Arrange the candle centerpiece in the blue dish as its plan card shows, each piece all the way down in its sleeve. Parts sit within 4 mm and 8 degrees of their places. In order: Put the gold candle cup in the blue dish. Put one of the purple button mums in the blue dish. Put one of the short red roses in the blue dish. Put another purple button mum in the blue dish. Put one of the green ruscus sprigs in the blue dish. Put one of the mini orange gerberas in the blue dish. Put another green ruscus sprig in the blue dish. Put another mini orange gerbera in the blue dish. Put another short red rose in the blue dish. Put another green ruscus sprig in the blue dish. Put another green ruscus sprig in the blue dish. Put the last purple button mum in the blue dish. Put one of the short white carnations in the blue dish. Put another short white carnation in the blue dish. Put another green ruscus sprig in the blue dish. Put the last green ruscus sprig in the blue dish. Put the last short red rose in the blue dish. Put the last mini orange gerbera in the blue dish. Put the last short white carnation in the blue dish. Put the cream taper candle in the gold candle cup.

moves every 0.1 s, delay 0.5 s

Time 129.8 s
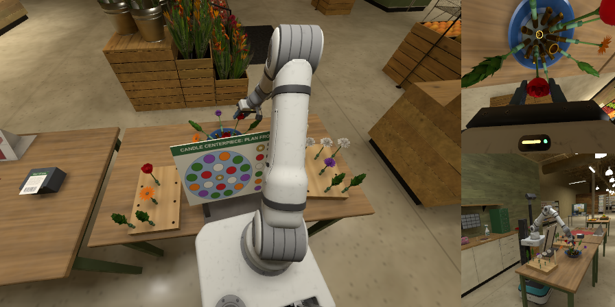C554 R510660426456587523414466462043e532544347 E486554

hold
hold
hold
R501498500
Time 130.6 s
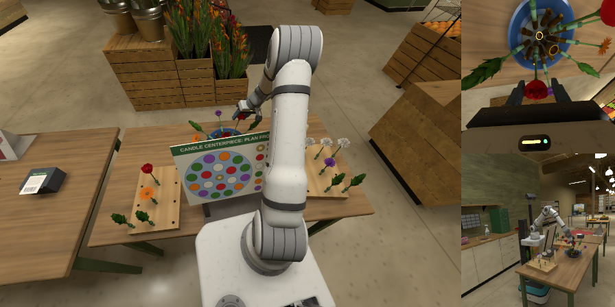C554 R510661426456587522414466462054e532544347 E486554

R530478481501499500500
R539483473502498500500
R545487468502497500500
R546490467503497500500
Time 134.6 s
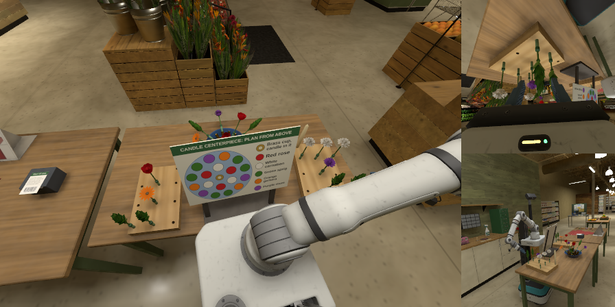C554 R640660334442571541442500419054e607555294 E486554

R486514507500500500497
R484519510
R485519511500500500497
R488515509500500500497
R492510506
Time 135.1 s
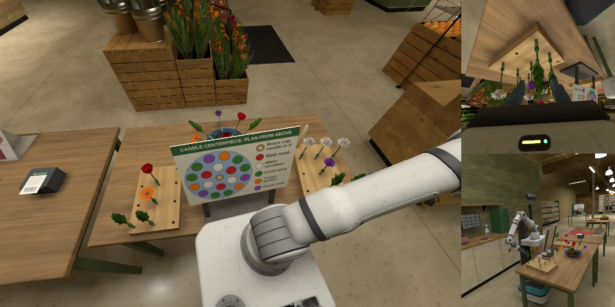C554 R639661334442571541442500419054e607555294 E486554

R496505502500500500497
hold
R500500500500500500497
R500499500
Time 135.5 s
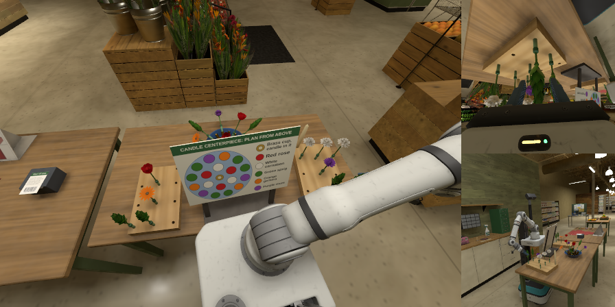C554 R633667337442570541442500419051e607556297 E486554

R500499500500500500497
hold
R500500500500500500497
hold
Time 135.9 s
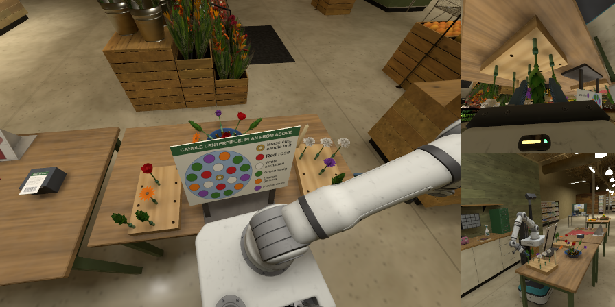C554 R631670339442570541442500419042e608557298 E486554

R500499500500500500497
R500491500500500500497
R500480500500500500497
R499465501500500499497
R498454502500500499497
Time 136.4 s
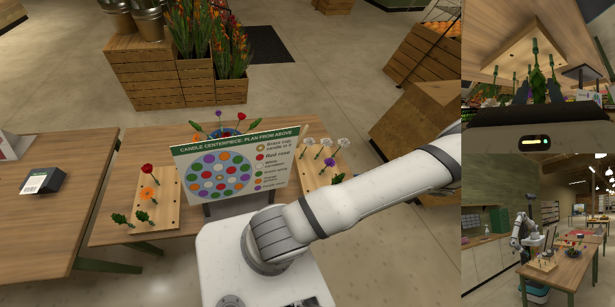C554 R631670339442570541442500419038e608557298 E486554

R496446505501499498497
R493444509501497497497
R487445514502495494497
R482448518503493491497
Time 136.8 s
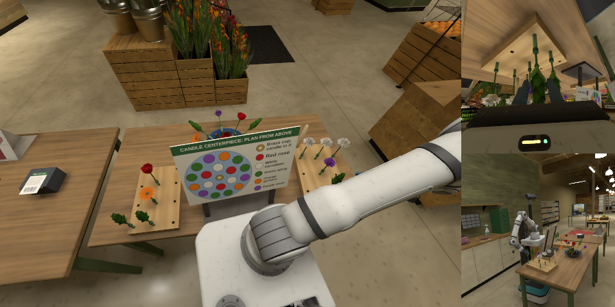C554 R631665339442570541442500419036e606555298 E486554

R477453522503490489497
R475457524504488487500
R473463525504487486497
R472468523504487486500
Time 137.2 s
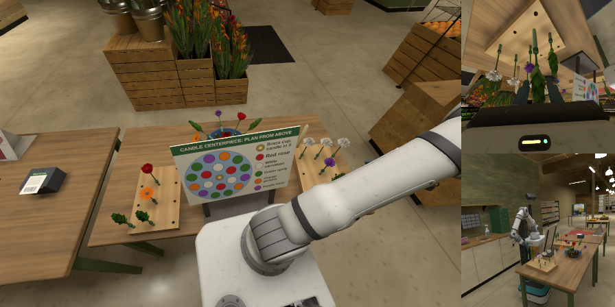C554 R629644341444572541444503417036e596542296 E486554

R471473522503486486500
R471477522503486486500
R469479521503485486500
R467481520502485486500
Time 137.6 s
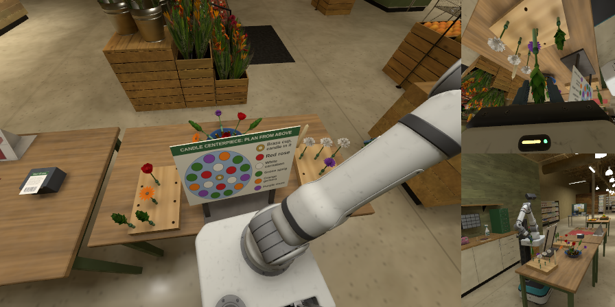C554 R620625350451579537457515411036e579530297 E486554

R465483519501485486500
R464486519501485486500
R462488517501484487500
R461490516500484488500
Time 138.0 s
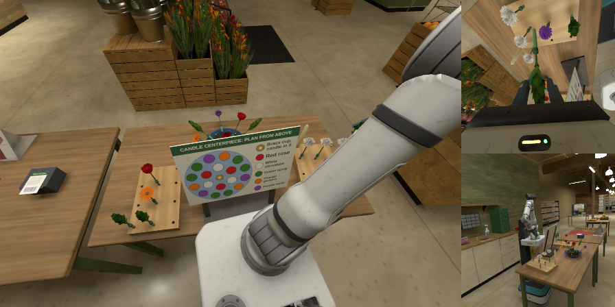C554 R608615359461587532479526406036e563522296 E486554

R460492515500483488500
R459494514499483488500
R458496512499483489497
R457498511498483489500
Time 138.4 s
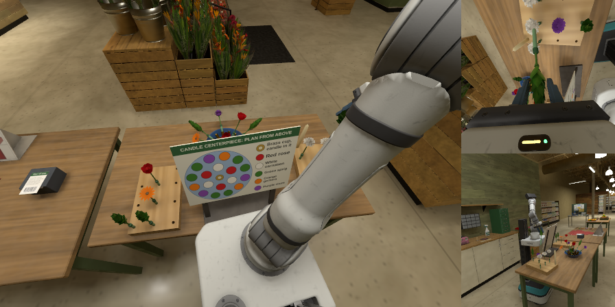C554 R594609367473593526506529404036e549517294 E486554

R457500510498483490500
R459502509498484491500
R473502505499489494500
hold
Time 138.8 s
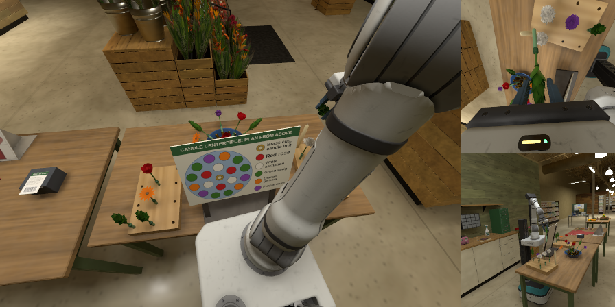C554 R578606373484597520532525409036e539515290 E486554

hold
hold
hold
hold
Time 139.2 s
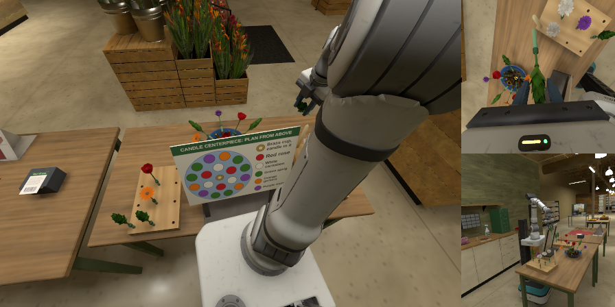C554 R561606377493599515555516418036e534514288 E486554

hold
R483503502498493497500
R465506504497486493500
R454510504496482491500
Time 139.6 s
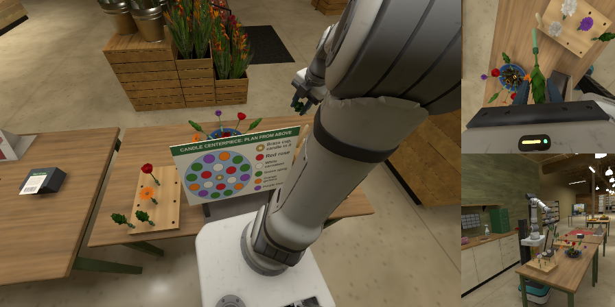C554 R560606377494599515557516419036e533514287 E486554

R455512502496482491500
R457515499495482492500
R458517497495482493500
R458521494494481493500
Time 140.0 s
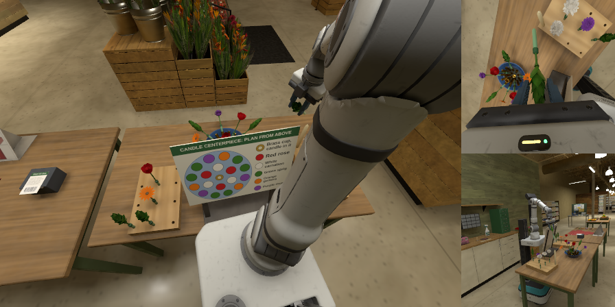C554 R556607377496599513562513422036e532514288 E486554

R461523491494481494500
R463526488494482494500
R465527485494482495500
R466529483493482495500
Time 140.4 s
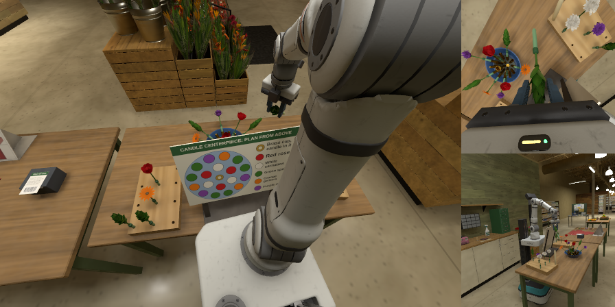C554 R538612378506600507580500440036e529514289 E486554

R467531481493482495500
R467535479493482496500
R465538477493483497500
R465540478493486497500
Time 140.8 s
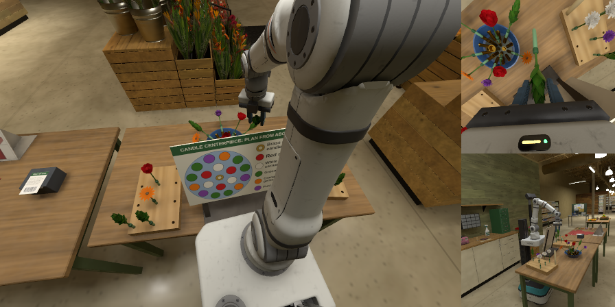C554 R523622374514599501592487463036e526515294 E486554

R464541483494489498500
R462543490496492499500
R462542497497494500500
R463539506
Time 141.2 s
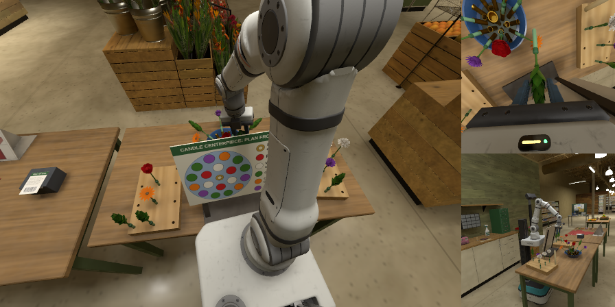C554 R510635366521598496597478489036e520516300 E486554

R468534513
R480525515500500501500
R492517513
R499509509
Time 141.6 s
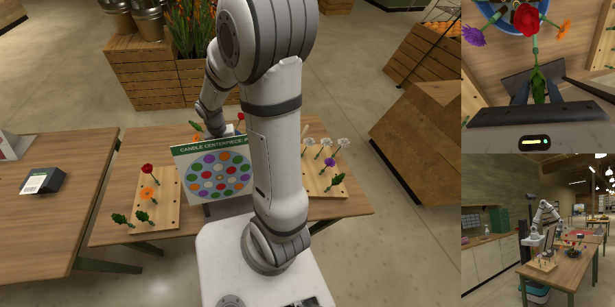C554 R495652360526596493597475505036e509522311 E486554

R501504505
R500501502
hold
hold
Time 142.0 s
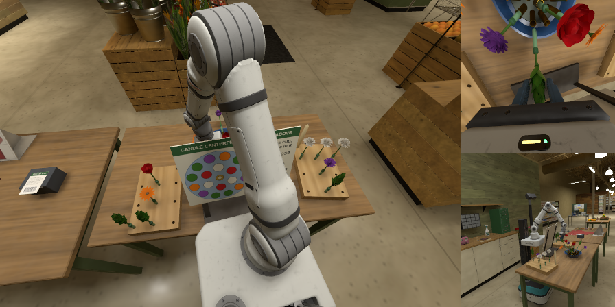C554 R484664365526596492597475507036e498531323 E486554

hold
R501501500
R502503501
R503506505
R502509508
